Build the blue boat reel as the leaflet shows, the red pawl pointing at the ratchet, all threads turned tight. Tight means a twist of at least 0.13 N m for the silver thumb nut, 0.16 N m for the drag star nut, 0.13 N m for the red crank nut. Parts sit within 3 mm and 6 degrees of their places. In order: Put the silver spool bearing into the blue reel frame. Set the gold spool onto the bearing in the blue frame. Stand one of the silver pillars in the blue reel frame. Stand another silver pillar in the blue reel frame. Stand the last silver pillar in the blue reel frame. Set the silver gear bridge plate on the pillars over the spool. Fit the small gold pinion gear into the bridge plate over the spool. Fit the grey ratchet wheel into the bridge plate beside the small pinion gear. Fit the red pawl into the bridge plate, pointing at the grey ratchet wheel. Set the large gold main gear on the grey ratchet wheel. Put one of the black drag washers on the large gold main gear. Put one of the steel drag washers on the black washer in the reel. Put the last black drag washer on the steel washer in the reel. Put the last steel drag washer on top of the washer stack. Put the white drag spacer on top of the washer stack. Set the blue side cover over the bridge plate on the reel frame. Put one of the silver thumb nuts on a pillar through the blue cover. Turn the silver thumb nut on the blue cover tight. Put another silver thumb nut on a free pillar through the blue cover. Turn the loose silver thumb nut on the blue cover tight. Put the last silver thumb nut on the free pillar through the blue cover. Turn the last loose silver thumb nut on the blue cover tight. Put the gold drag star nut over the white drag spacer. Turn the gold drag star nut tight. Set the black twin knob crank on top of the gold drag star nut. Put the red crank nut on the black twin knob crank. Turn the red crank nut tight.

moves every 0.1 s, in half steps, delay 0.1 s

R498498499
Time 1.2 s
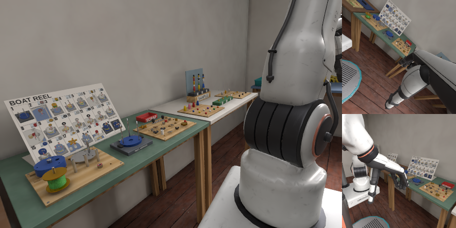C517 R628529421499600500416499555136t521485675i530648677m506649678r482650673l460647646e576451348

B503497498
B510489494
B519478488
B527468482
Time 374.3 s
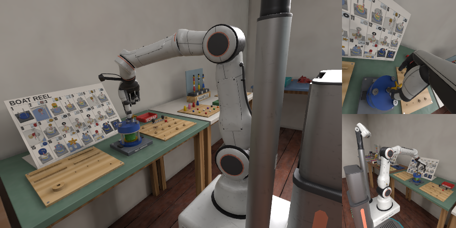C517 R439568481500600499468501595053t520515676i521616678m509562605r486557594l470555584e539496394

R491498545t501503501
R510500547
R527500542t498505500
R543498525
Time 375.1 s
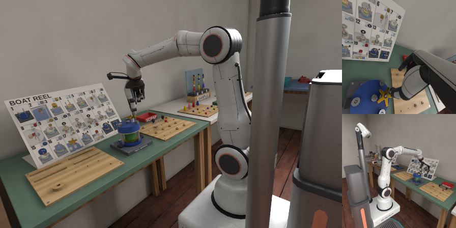C517 R448568490500600499469501595046t521521677i521616678m509562605r486557594l470555584e543495393

R503498449t499495500
R482500455t500495500
R465500467t501495500
R454500487t502496500
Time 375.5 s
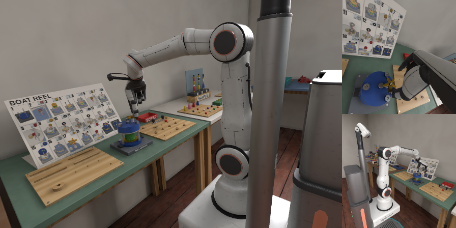C517 R447568481500600500468500595050t518518677i521616678m509562605r486557594l470555584e545495391

R454500506t504498500
R464500526
R477498540t504502500
R496498547t503503500
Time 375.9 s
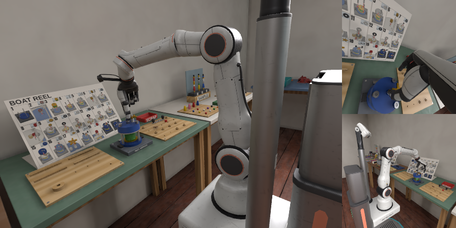C517 R438568483501600499468501595055t521512677i521616678m509562605r486557594l470555584e537496396

R514500546t501505500
R534500538t498505500
R546498522t497505500
R552498501t495502500
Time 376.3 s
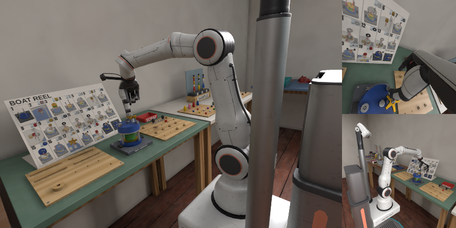C517 R441568492500600499469501595049t526518677i521616678m509562605r486557594l470555584e537496398

R551498481t494499500
R535498462
R515500454t497496500
R496500451
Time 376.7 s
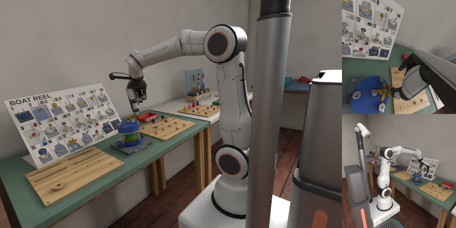C517 R449568487499600500469500595047t520521676i521616678m509562605r486557594l470555584e545495391

R479500458t500495500
R461500474t502495500
R453500491t503496500
R455500511t504498500
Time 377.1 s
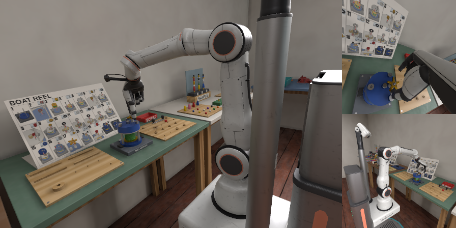C517 R444568480500600500468500595053t518515676i521616678m509562605r486557594l470555584e543495392

R463500530t504501500
R482500543t504503500
R500498548
R522498544t500505501
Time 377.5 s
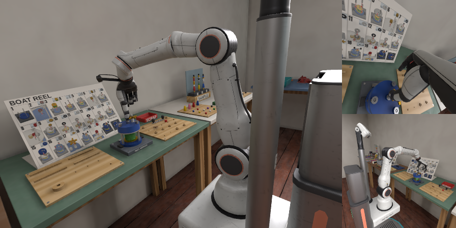C517 R437569486501600499468501595055t524512676i521616678m509562605r486557594l470555584e536497398

R540498534t498506501
R550498514t497505500
R553498495t495501500
R546498473
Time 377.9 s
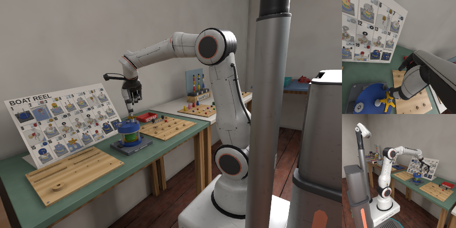C517 R444569492500600499469501595047t524521677i521616678m509562605r486557594l470555584e540496396

R532498459t496497500
R508500452
R492500454t498494500
R491500469t500494500
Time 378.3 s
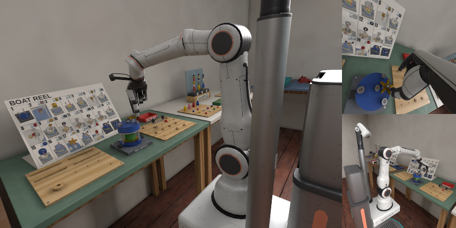C517 R449569484500600500468500595047t519520677i521616678m509562605r486557594l470555584e546495390

Rt502495500
hold
Rt503498500
R499498498t504499500
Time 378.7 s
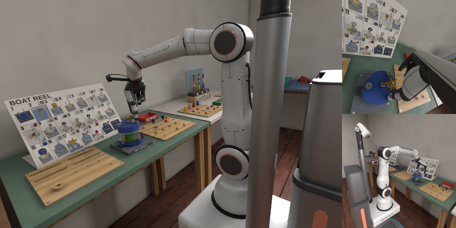C517 R448569481500600500468500595052t519516677i521616678m509562605r486557594l470555584e546495390

R483498493
R465498488
R453500497t503500500
R455500516
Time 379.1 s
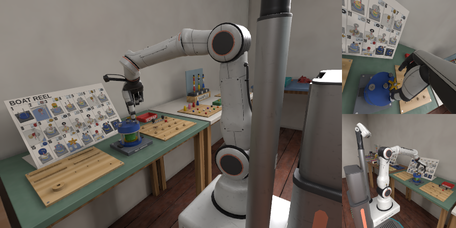C517 R443569480500600500468501595053t520514677i521616678m509562605r486557594l470555584e542495393

R469500535t503502500
R487500546t502504500
R508498546
R525498541t499505500
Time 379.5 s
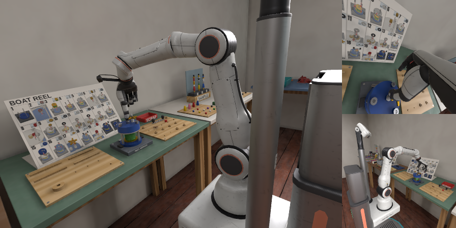C517 R437569487501600499468501595054t524514677i521616678m509562605r486557594l470555584e536497398

R540498528t498505499
R549498510
R551498489t495501500
R544498472t495498500
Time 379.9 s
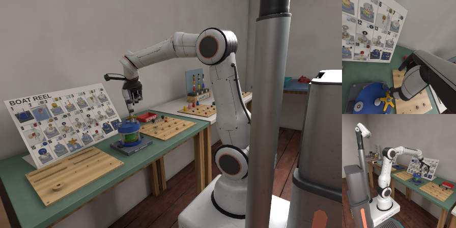C517 R445569492500600499469501595047t524521676i521616678m509562605r486557594l470555584e541496395

R524500463t496496500
R508500464t498494500
R499498469
R495498476t501495501
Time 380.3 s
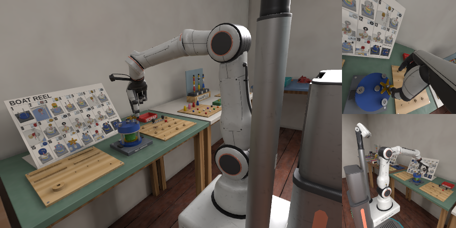C517 R450569485500600500468500595048t519519676i521616678m509562605r486557594l470555584e546495391

R495500485t501496501
Rt502496501
hold
Rt503499500
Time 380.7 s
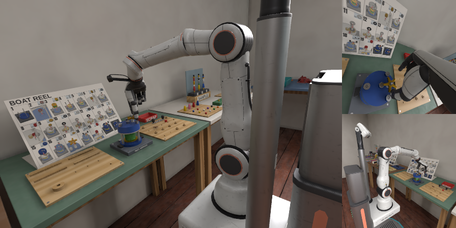C517 R449569482500600500468500595052t519515677i521616678m509562605r486557594l470555584e546495390

hold
R499498496t503500500
R494498493
R491498492500500500500t503501500
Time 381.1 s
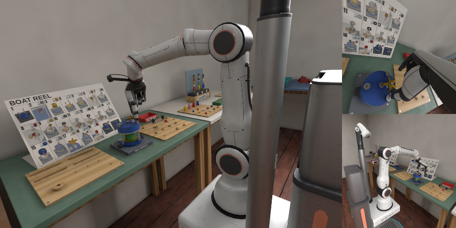C517 R448569482500600499468501595052t520515677i521616678m509562605r486557594l470555584e546495390

R493498492
R493498492t503501500
R492498494
R490500495
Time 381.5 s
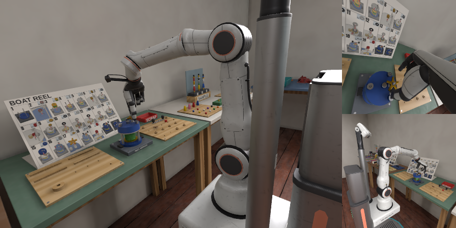C517 R446569480500600499468501595052t521516677i521616678m509562605r486557594l470555584e545495391

R491500497t502501500
R491498497
R489498497
R489500499t503502500
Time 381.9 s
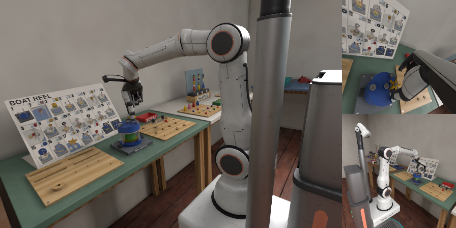C517 R444569480501600499468501595052t520515676i521616678m509562605r486557594l470555584e544495391

R487500500t505503500
R488498502
R486498502t507504501
R486498502t509505501
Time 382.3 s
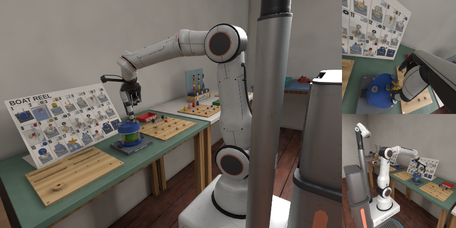C517 R443569480501600499468501595054t517513676i521616678m509562605r486557594l470555584e542495392

R487500504t510507501
R487500506t512509500
R501500498500500500500t513511500
R505500494501502502500t514513500
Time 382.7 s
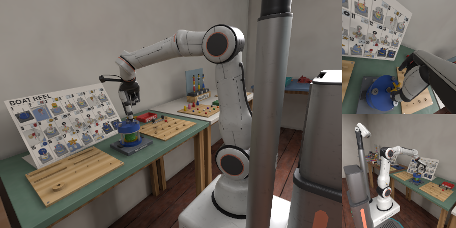C517 R441569481501600499467501594058t516510676i521616678m509562605r486557594l470555584e541495393

Rt513513500
Rt512512500
Rt512512500
Rt512513500
hold
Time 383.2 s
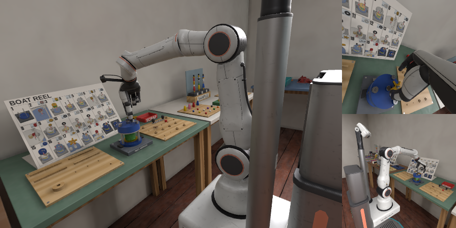C517 R442569480501600499467501594053t520514677i521616678m509562605r486557594l470555584e542495392

R502500499t512514500
R508500498
R510498493t511513499
R508498491
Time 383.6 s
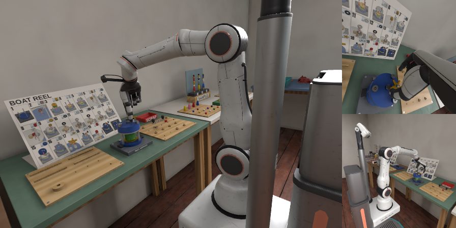C517 R443569479500600499467501594049t524519677i521616678m509562605r486557594l470555584e544495391

Rt507508499
Rt505505500
Rt503503500
Rt502502500
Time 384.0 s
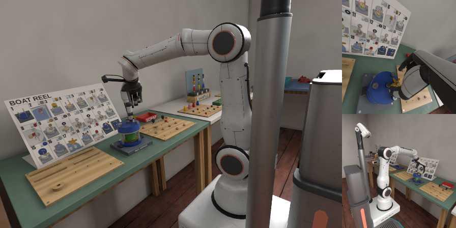C517 R444569478500600499467501594045t526522677i521616678m509562605r486557594l470555584e545495391

R498494501t501501500
R498480501t501500500
R501464502t498500500i500496498
R504456505t495498500i500491488
R509456516500498500500i501488480
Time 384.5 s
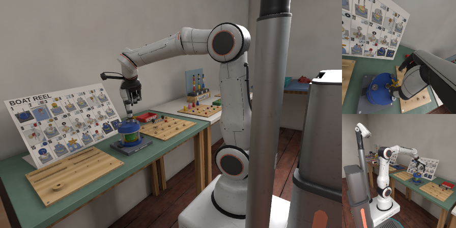C517 R444564478500600499468501595044t525522677i521612677m509562605r486557594l470555584e545495391

R518472538500492500500i502490482
R525492561500488500500i502490491
R531514581502486501500i502490498
R537530593502484501500i502489500
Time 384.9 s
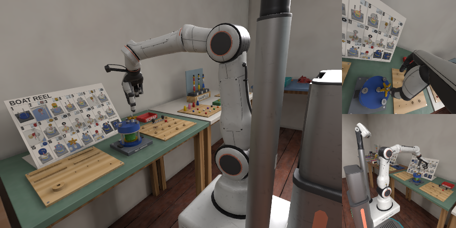C517 R447560488500600499461501592038t522520677i524597657m509562605r486557594l470555584e543495393

R540542597502482501500t500505497i500499499
R540548599503482503500t500503495i500499500
R539552593503484503500t500500499i500497500
R539556593505484503500t500501496
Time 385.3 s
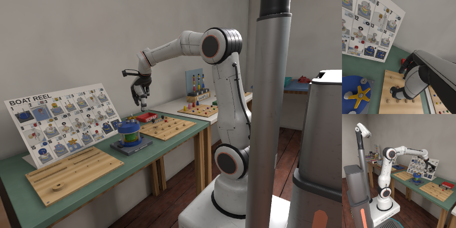C517 R455569509499600500449500586032t522523673i525592657m509562605r486557594l470555584e539497403

R535558590505484503500t501507489
R535558590503484503500t502514481
R535562588502484501500t502511485
R535564588504484501500t501508492
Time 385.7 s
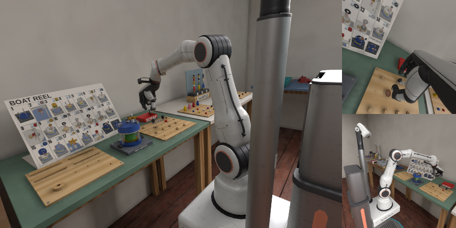C517 R462582528498600500438499579020t523534659i525588657m509562605r486557594l470555584e536502417

R533566582505486503500t501506498
R531564574503488503500t500506500
R522552552503490503500t500505500
R514536531t500504500
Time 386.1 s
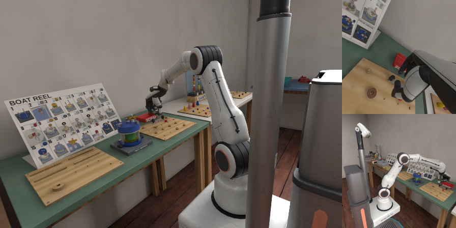C517 R469596545498600501430498572012t524542655i525588657m509562605r486557594l470555584e534509432

R506516513502498501500t500500499i500498499
R502504501t501503499i501495498m500500498r500500498l500501499
Rt500502500i499500500m500500501r500500501l500500501
Ri500502501r500500501l500500501
